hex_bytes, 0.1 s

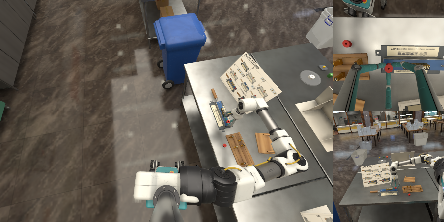R 479 1079 406, 0 100 0, 30 0 95, 21, tips 0 -16 198, 15 9 199, -15 9 199. Base. Camera 1997, -1 91 42, 100 1 0

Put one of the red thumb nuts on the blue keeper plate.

7F98077F97F17FA7F2F68800800800800800800800800800800800800
